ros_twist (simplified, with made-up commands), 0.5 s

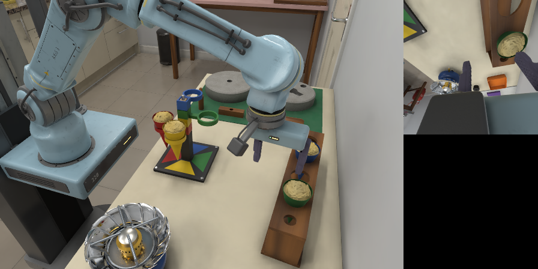R 649 -56 182, 0 0 -100, 99 -13 0, 72. Base. Camera 687 -497 568, -27 75 -61, 95 32 -3

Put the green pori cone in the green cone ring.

twist: {linear: {x: 0.083, y: -0.024, z: -0.018}, angular: {x: -0.01, y: 0.00, z: 0.05}}
gripper: {position: 0.072}
cmd_vel: {linear: {x: 0.000, y: 0.000}, angular: {z: 0.000}}
